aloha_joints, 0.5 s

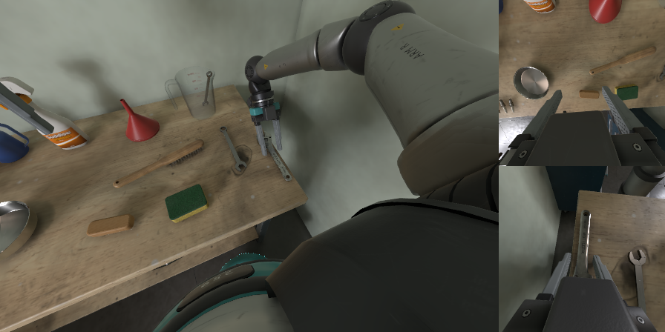R joints 91 34 -123 67 -59 92 26, 366 -228 15, -57 0 -82, 0 100 0, 43. L joints 108 57 -90 96 -79 104 -140, 409 261 235, 0 0 -100, 0 -100 0, 80. Torso joints 276. Camera 75 -27 433, 51 -21 -83, -39 -92 0
[1.877, 0.995, -1.568, 1.677, -1.374, 1.810, -2.436, 1.00, 1.589, 0.588, -2.149, 1.177, -1.032, 1.602, 0.447, 0.54, 0.276]

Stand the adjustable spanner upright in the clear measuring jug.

[1.877, 0.995, -1.568, 1.677, -1.373, 1.810, -2.436, 1.00, 1.591, 0.590, -2.150, 1.182, -1.033, 1.600, 0.451, 0.04, 0.276]
